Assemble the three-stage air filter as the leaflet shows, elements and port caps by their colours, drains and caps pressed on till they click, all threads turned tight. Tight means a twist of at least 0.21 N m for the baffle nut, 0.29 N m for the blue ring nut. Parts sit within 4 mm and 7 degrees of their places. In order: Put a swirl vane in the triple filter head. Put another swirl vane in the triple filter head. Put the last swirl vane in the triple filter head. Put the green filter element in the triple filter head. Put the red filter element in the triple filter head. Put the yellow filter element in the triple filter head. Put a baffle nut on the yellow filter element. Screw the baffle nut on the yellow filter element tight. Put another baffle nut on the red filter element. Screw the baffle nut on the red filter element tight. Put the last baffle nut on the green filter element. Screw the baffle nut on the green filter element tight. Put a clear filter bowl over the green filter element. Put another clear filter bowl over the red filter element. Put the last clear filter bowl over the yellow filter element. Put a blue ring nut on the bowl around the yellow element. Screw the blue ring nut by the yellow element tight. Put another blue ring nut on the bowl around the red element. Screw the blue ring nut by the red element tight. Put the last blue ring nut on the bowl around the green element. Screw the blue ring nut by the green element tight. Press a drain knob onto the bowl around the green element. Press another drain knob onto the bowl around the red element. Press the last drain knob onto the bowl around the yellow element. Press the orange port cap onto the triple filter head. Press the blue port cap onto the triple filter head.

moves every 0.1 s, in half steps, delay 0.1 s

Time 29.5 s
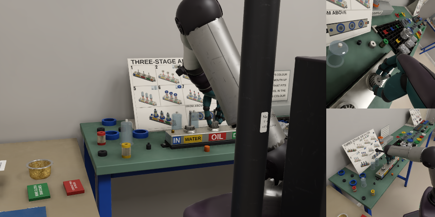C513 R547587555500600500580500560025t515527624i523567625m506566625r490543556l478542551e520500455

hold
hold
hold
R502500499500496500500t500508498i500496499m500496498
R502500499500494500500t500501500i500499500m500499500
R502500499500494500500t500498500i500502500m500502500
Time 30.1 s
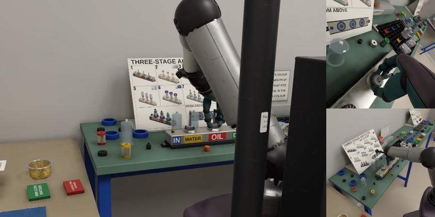C513 R547588554500600500579500561026t515526624i524568625m506567625r490543556l478542551e521500454

Rt500496500i500505500m500504500
Rt500494500i500507500m500508500r500499502l500499501
Rt500494500i500508500m500508500r500498506l501497503
Rt500496500i500504500m501508500r500499504l500498505
Ri500501500r500497504
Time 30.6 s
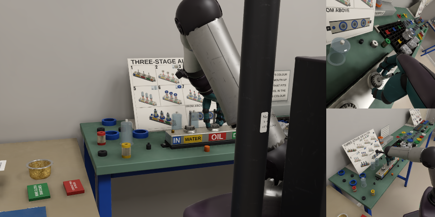C513 R547588554500600500578500562042t515519624i523576625m506576625r490541560l479539554e521500454

R503496500i500499500m501500500r500499505l500500502
R504482502m500498500l500501503
R503468510500496500500l501500504
R505460542500484500500r500500502
R507464578500472500500t500499500
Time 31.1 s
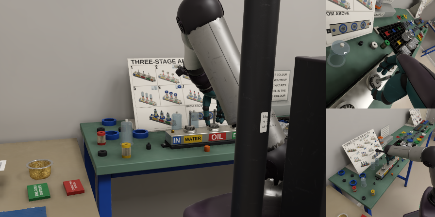C513 R547584557500600500577500564042t515519624i523575625m506576625r490540565l479539559e523499455

R520476614500458500500r500500501
R536490634501448502500i500501500
R569498629501444502500
R598506614503442500500m500501500
R613520587503446500500
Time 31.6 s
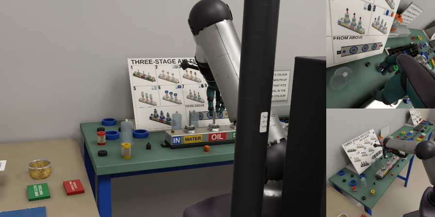C513 R556582580500600498551501586043t515518624i523576625m506576625r490540566l479539560e533501472

R609536565504454502500
R579546540504468502500
R547548522
R521534507
hold
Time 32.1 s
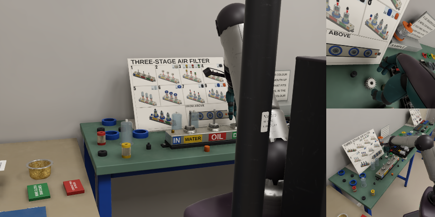C513 R570590589500600500532500595043t515518624i523576625m506576625r490540566l479539560e547503482

hold
R502502499
hold
hold
R500508497
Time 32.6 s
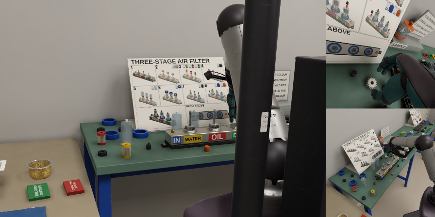C513 R571591589500600500532500595043t515518624i523576625m506576625r490540566l479539560e548504483

R500520497t501505500i500498500m500498500r500500499l500500499
R500534497t500502500m500497500r500501500l500499500
R500540497t501505500m500498500r500500499l500500499
R499536498t500500501i500498500m500498500r500500501l500500501
R499528498t500504500r500500499l500501500
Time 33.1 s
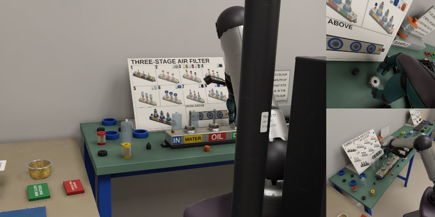C513 R570597589500600500532500595037t515522624i523574625m506574625r490540565l479539559e547505485

R499518498500502500500i500496500m500496500r500500501l500500501
R500510497500504500500t500505500m500496501
R500502497500506500500t500504500i500496500m500496500
R502500499500506500500t500504500i500496500m500495500
R502498499500506500500t500501500i500496500m500494500
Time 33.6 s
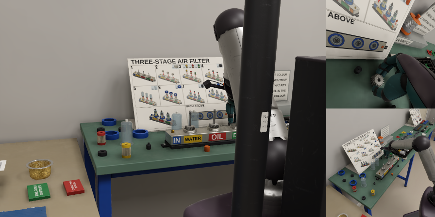C513 R570599589500600500534500594028t515526625i523569625m506569625r490540566l478539560e546506486

Rt500502499i501500500m500499499
Rt501510497i500498499m500497498r500500498l501500498
Rt501517496i499496499m500495498r500500497l501500497
Rt501517495i499493498m499493497
Rt501515496i499492498m499492497r500500497l501500497
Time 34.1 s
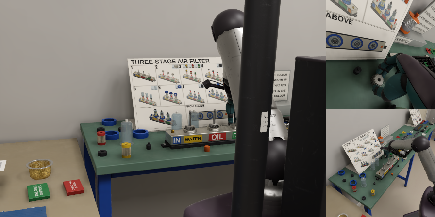C513 R570599589500600500536500593026t515529624i524569625m506569625r490540564l479539558e545506486

Ri499491498m500491497r500500497
Rt501515496l501500497
Rr500500497
R500498497
Rr500500497l500500498
hold
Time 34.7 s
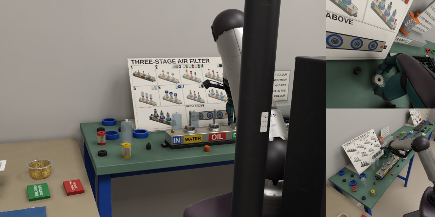C513 R570599589500600500536500593025t515528624i524568625m507568625r491540559l480539554e545506486

hold
R500482497r499501499l500501499
R501462494
R500432487500498500500
R500406474500494500500t502515496r500501499l500501499
